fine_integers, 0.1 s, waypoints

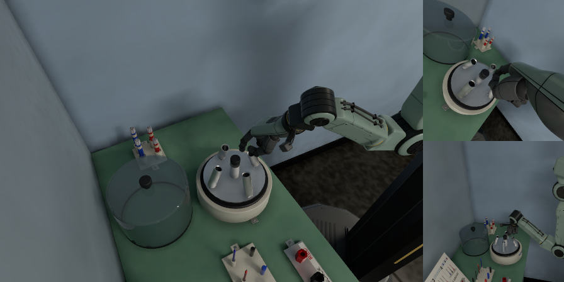R 434 101 1011, -12 7 -99, 85 -50 -14, 0, tips 42 93 114, 37 132 145, 7 48 77, -13 45 71. Base. Camera 448 626 1669, 18 -63 -76, -97 -26 -2
43352,10064,101144,-26231,-14991,1032,0,4183,9322,11367,3701,13187,14494,677,4809,7725,-1322,4492,7105,0,0,0

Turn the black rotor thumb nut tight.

43364,10711,98874,-26233,-14984,1020,0,4227,9294,11458,3685,13181,14484,673,4792,7749,-1318,4500,7066,28,0,-8
